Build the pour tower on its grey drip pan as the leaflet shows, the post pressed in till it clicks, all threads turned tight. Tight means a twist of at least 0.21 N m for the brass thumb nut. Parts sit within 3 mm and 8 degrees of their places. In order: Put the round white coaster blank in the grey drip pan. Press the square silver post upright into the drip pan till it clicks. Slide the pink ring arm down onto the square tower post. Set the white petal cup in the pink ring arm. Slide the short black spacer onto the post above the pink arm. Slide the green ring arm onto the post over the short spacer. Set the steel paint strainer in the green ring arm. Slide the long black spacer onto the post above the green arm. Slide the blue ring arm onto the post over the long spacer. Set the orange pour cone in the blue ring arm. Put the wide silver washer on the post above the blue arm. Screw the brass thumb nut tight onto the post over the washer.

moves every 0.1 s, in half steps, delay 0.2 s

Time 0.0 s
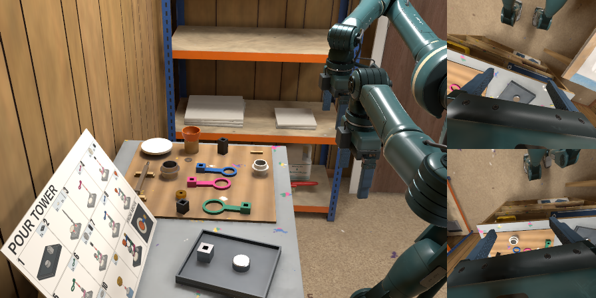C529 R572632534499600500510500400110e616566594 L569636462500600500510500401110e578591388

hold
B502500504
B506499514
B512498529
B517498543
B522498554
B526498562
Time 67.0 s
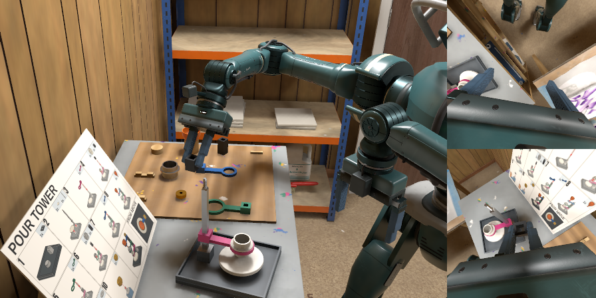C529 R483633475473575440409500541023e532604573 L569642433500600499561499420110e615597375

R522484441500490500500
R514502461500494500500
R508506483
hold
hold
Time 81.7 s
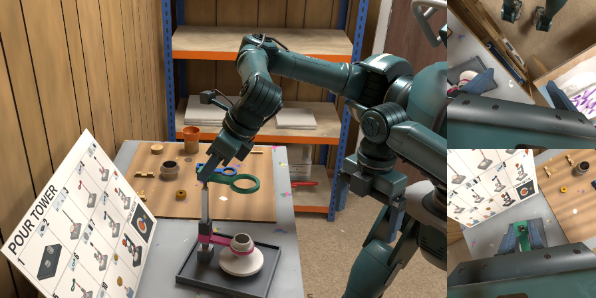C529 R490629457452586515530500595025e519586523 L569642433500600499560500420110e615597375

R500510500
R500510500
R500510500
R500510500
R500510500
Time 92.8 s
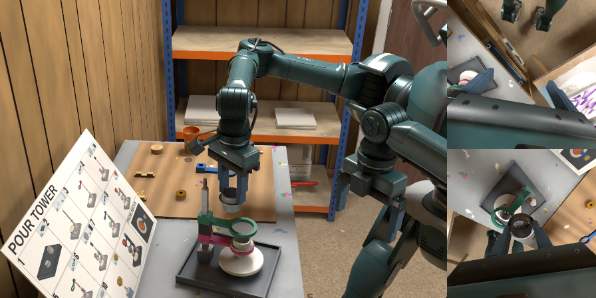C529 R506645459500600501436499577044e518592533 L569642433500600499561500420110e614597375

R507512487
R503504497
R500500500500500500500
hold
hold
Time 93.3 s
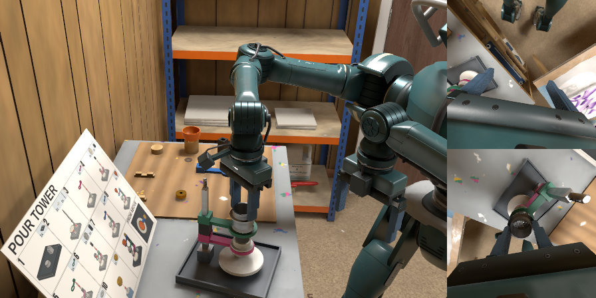C529 R511647450500600500442500581044e518593525 L569642433500600499560500420110e615597375

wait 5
R500504503
R500508503
R501510501
R500510500
R500508500
R500504500
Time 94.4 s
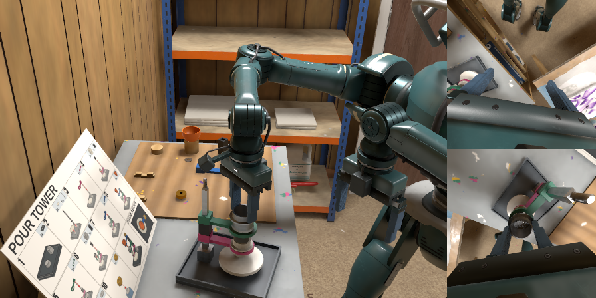C529 R511649451500600500442500581044e518593525 L569642433500600499560500420110e615597375

R500502500
R500504500
R500504500
R500506500
R500508500
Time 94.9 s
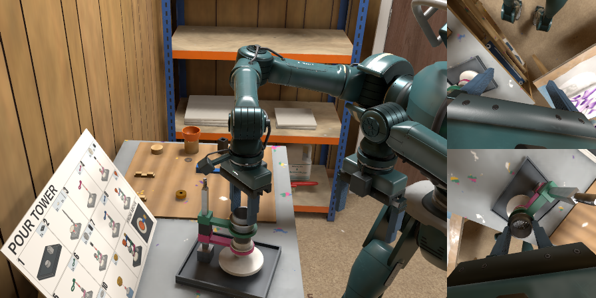C529 R511651451500600500442500581044e517594525 L569642433500600499560500420110e615597375

R500510500
R500512500
R500512500
R500512500
R500510500
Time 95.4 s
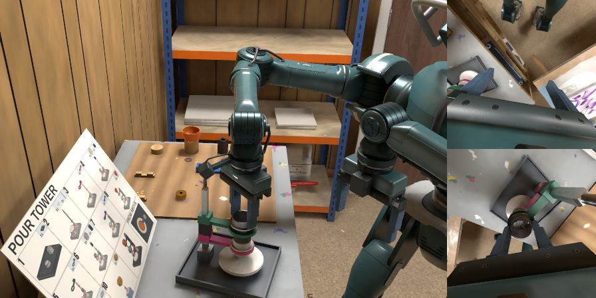C529 R511653451500600500442500581044e517595525 L569642433500600499560500420110e615597375

hold
hold
hold
R500498500500500500514
hold
hold
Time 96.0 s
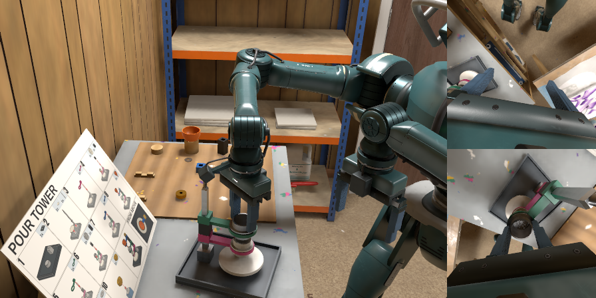C529 R511655451500600500442500581044e517596525 L569642433500600499560500420110e615597375

hold
hold
hold
R500482503
R499464510
R494460541
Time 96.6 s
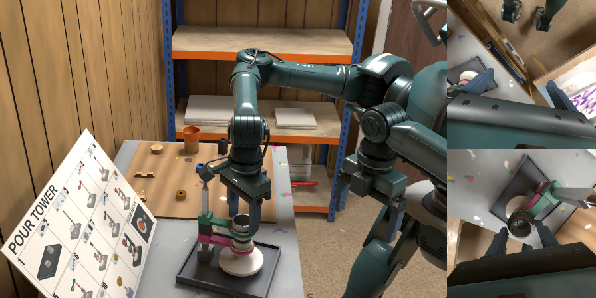C529 R511654451500600500442500581058e517596525 L569642433500600499560500420110e615597375

R491466574e507486572
R488472598501504501500e513488592
R488480609503508503500
R490490616504514504500
R491500618506520505500
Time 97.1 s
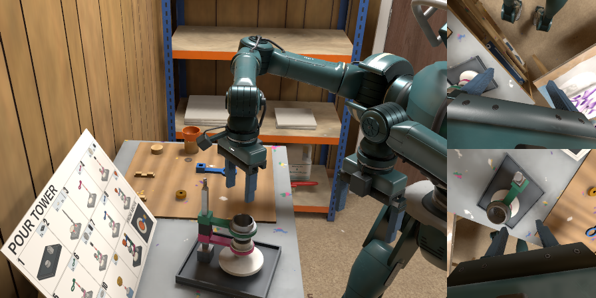C529 R509645468499600500443499582058e519592539 L569642433500600499560500420110e615597375

R491508618506526508500
R491514618507530510500
R491518618508534512500
R490520616506538514500
R491520618506544517500
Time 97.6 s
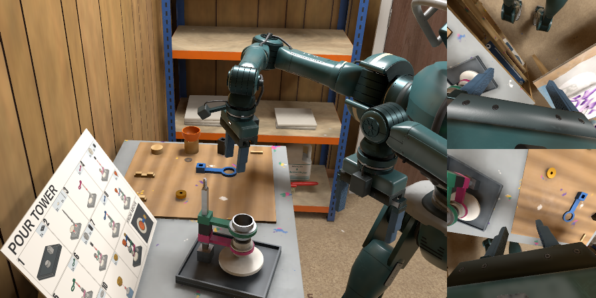C529 R506646500492600506464492593058e529598567 L569642433500600499560500420110e615597375

R491520615506548522500
R490520608505550524500
R489520599504550525500
R491520592501550528500e569536543
R490520589498550528500e572536540
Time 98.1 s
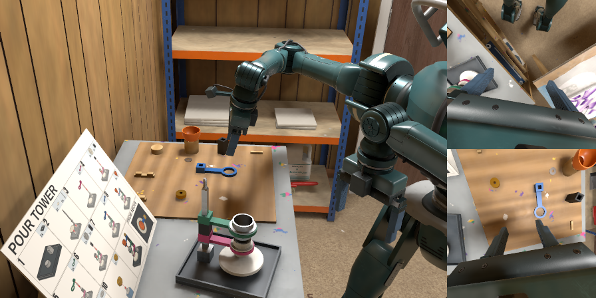C529 R504652532478596517509485598058e547609588 L569642433500600499560500420110e615597375

R491522595497548530500e581534537
R488524604497544530500e587532532
R487526608497534524500e590530527
R488530609496524516500e584524518
R489532599499512507500e568518512
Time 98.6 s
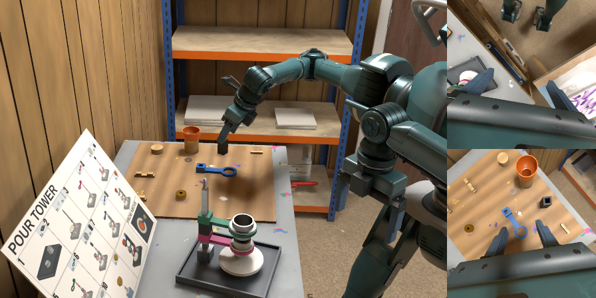C529 R501658558463589528554496584058e569618599 L569642433500600499560500420110e615597375

R492532585500504503500e554512507
R494528557e537510504
R496524534
R498514514
hold
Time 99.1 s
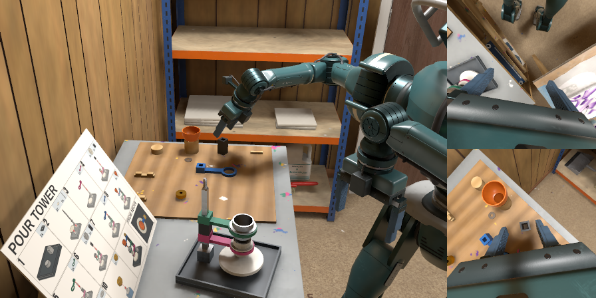C529 R499667581460587530560500580058e586623602 L569642433500600499561500420110e615597375

R500500500
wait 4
R500512500500500500484
R500528500
R500538503
R500540503
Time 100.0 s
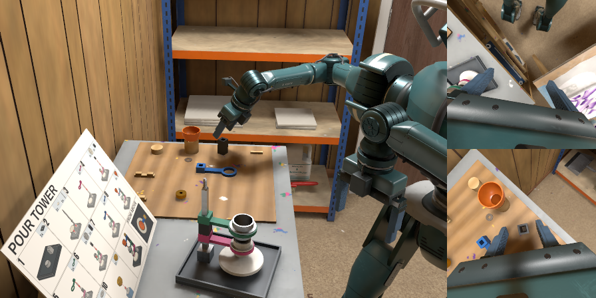C529 R499669582460587530560500580055e586623602 L569642433500600499560500420110e615597375

R500534500
R501522499
R501510499
R500504500
hold
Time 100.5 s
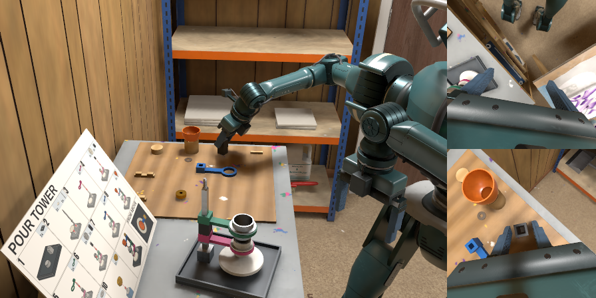C529 R499678582460587530560500580042e586623602 L569642433500600499560500420110e615597375

hold
R500498500500500500460
R500498500500500500460
R500500500500500500461
hold
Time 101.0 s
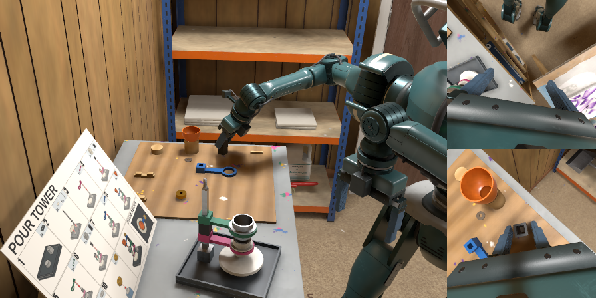C529 R499678582460587530560500580034e586623602 L569642433500600499560500420110e615597375

hold
hold
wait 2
R500486489501496499500e496504499
R499470472501488496500
R495462444498478490500
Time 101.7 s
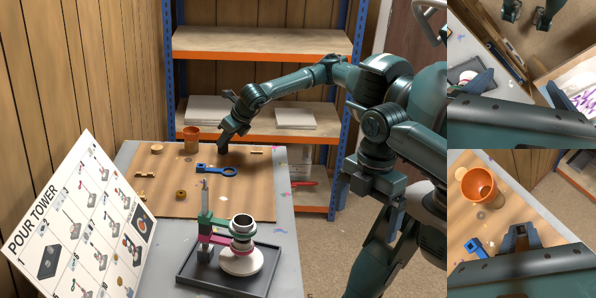C529 R499678582461587530560500580023e586623602 L569642433500600499560500420110e615597375

R493460420500468486500
R494456401499458483500e440486491
R493452390498452485500e434488485
R492452388497452486500e426480480
R492450386495452487500e424478476
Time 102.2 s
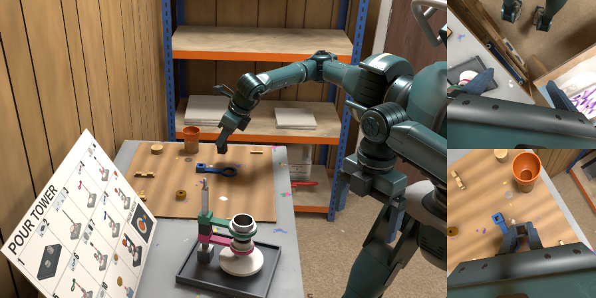C529 R498667562463591519535495594023e577620601 L569642433500600499561500420110e615597375

R493450384495450487500
R492448386495450490500
R492450386494450495500
R493448387493450496500
R493448387491450497500
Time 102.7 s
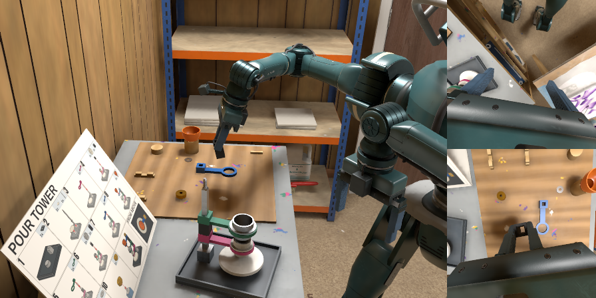C529 R495653531469595499488497599023e556613593 L569642433500600499560499420110e614596375

R492448386493450499500
R492448386492450500500
R492448388492450503500
R492446386489450506500
R493448387488452508500
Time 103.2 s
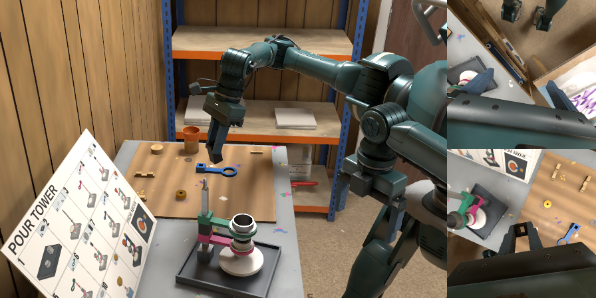C529 R493638499476595480443503582023e538602579 L569642433500600499560499420110e614596375

R492448388489452509500
R490448390489452512500e468466432
R492454397488456513500e475468436
R494462412489464512500
R496480436492474509500
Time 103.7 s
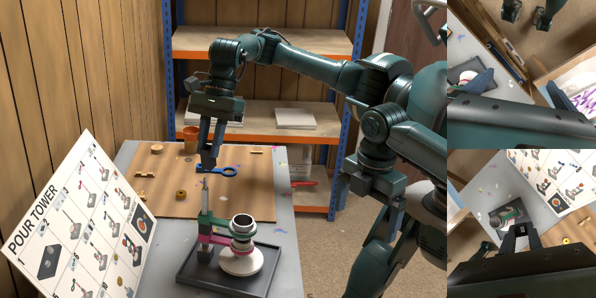C529 R491624468482590461412503548023e526593561 L569642433500600499560499420110e615597375

R497500462495484506500
R498504482
R500502494499498501500
hold
hold
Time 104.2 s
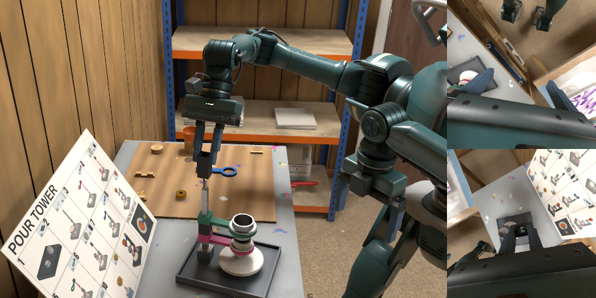C529 R490621456485587453405500531023e522590551 L569642433500600499560500420110e615597375

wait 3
R500502500
R500506500
R500510500
R500510500
R500510500
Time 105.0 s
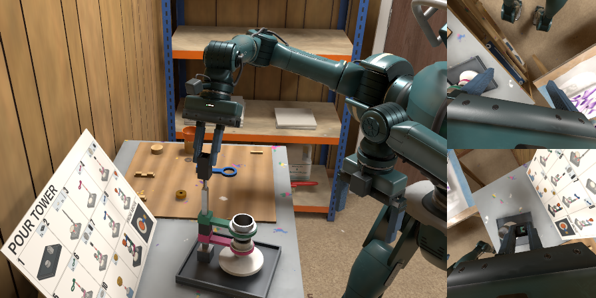C529 R490622456484587453405500531023e522590551 L569642433500600499560500420110e615597375

R500510500
R500510500
R500512500
R500512500
R500510500
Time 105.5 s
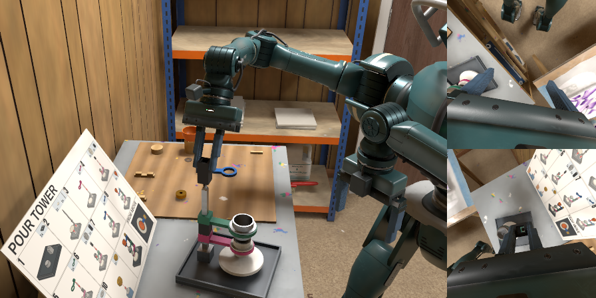C529 R490625456484587453405500531023e522591551 L569642433500600499560500420110e615597375

R500510500
R500510500
R499510501
R500510500
R500510500
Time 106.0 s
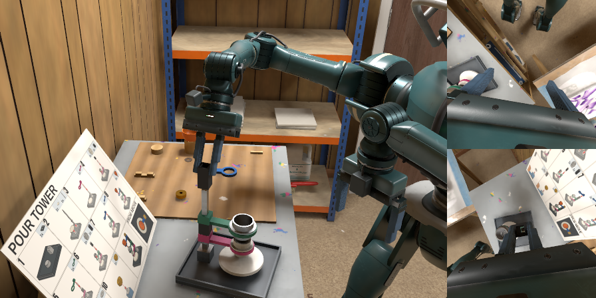C529 R490627456484587453405500531023e522593552 L569642433500600499560500420110e615597375

R500510500
R500510500
R500510500
R500508500
hold
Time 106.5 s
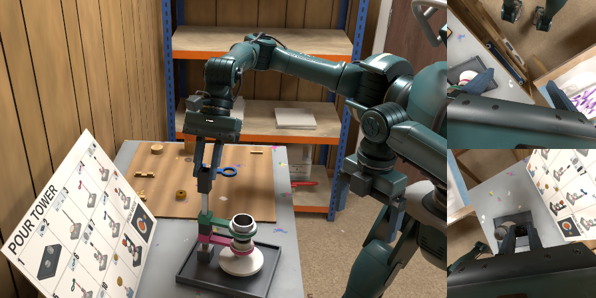C529 R490630456484587453405500531023e522594552 L569642433500600499560500420110e615597375

hold
hold
R500510500
R500524500
R500536500
R500540500
